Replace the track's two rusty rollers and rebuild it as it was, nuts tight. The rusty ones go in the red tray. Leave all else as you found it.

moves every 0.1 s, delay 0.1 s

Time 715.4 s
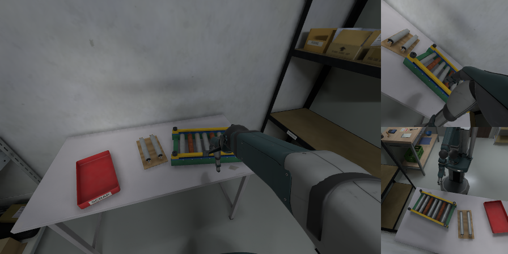C536 R530621358499600500489500599096t515488623i521606624m504606625e547538247 E495537

hold
R500497500
R500491500e500491500
R500483500e500482500
R500476500e500478500
R500474500e500479498
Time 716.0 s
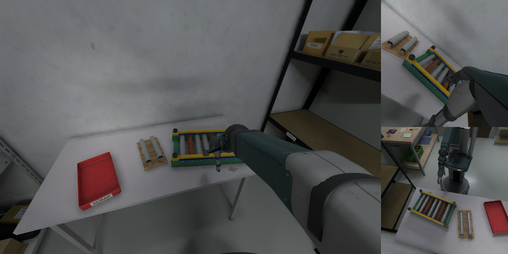C536 R530620358499600500489500599096t515488623i521606624m504606625e547539247 E495537

R500476500e500479499
R500479500e500479500
R500481500e500479501
R500485500e500479503
Re500486503
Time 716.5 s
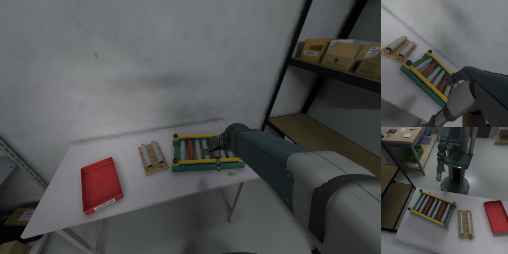C536 R529619358499600500489500599096t515488623i521606624m504606625e547539247 E495537

hold
hold
hold
hold
B502500500
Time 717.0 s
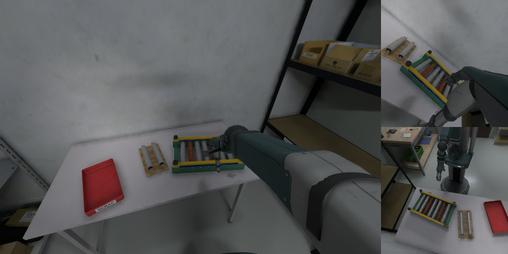C536 R529621358499600500489500599096t515488623i521606624m504606625e547538247 E495537

B511500497
B525500493
B537500490
B540500489
B531500491
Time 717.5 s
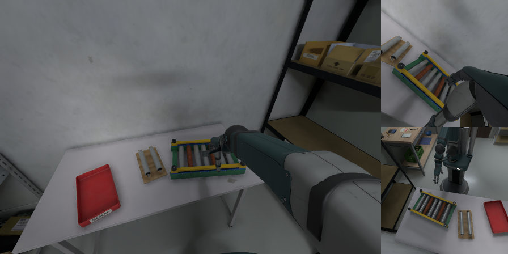C536 R530621358499600500489500599096t515488623i521606624m504606625e547538245 E495537

B515500495
hold
hold
hold
hold
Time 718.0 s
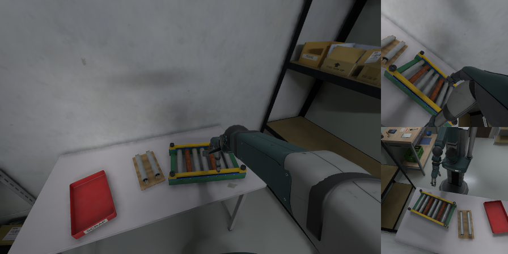C536 R529621358499600500489500599096t515488623i521606624m504606625e547538248 E495537

hold
hold
Rm500499500
Ri498500500m500485500
Ri496500500m500453485
Ri495500500m501446465
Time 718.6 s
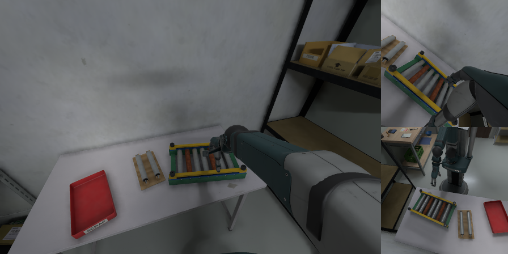C536 R529621358499600500489500599096t515488623i521606624m504602625e547538247 E495537

Rm502460454
Ri498500500m502484466
hold
Rm500499494
hold
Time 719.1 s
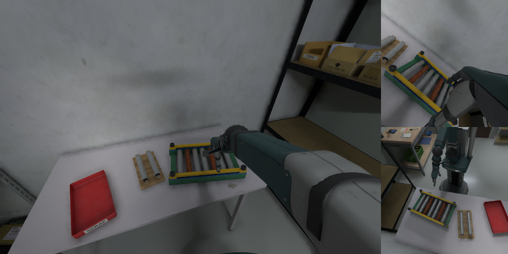C536 R529621358499600500489500599072t515488623i516605624m506544576e547538247 E495537

R503502501500501500500t500511501i500489501
R508505503500502500500
R517510508500505500500t500514501i500487501
R528516513500508500500t500511501i500489501m501500499
R537522517500510500500t500504500i500496500m501500500
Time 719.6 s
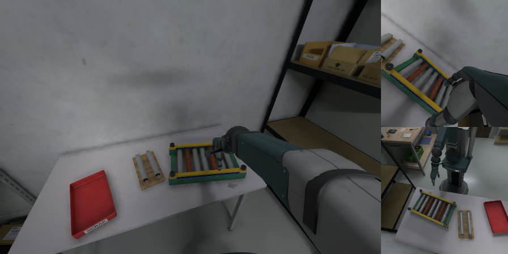C536 R533623360499600500493500600054t515500624i516593625m506544574e546537250 E495537

R543525519500511500500t500511500i500489500m500500499
R546526520500512499500t501524498i501476498m500500497
R548526520500512499500t500497500i500504500m500500501
R548526519501511499500
R548526519501510499500i499515500
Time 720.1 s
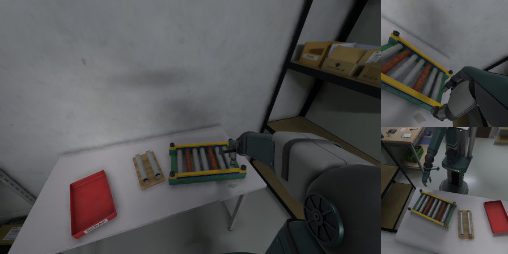C536 R553636369499600499513501599026t516518625i516574626m506544572e545536266 E495537

R544527518500509499500
R538529516500507499500
R527527510501505499500
R515522504
R506513501
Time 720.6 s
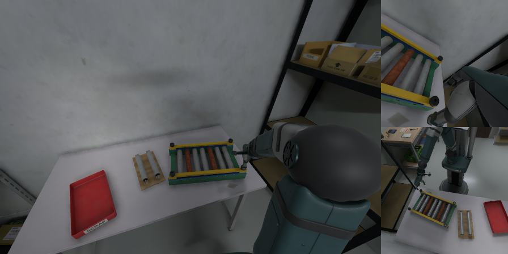C536 R573650378500600500527501596048t515504625i515589626m506544574e551540285 E495537

R502506500500500500500
hold
hold
hold
hold
R502514500
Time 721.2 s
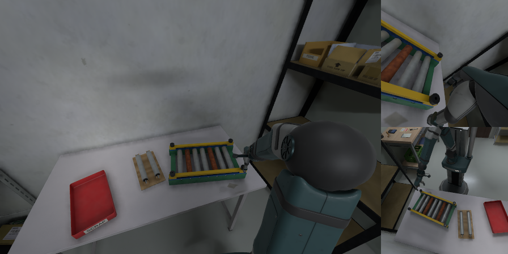C536 R574654379500600500528500596048t515504625i515589626m506544574e552541288 E495537

R503527500500501500500
R502527500
R500519498
R493509494500499500500
R487503491500497500500
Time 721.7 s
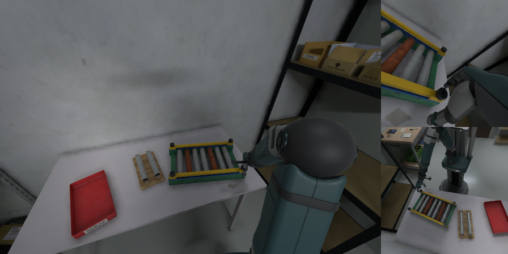C536 R575664378500600500528500596048t515504625i515589626m506544574e554543295 E495537

R486500488
R489500486500498500500
R494500485i500495500
R499500484500501500500
R506500484500503500500i499494500
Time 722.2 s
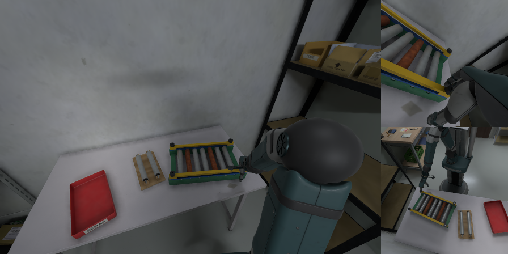C536 R569664371500600500525500597049t515504625i516591625m506544574e552542292 E495537

R512500487500504500500
R516499494500505500500i498499500
R516500501500504500500i499501500
R514500508i500502500
R511500513500501500500i500505500
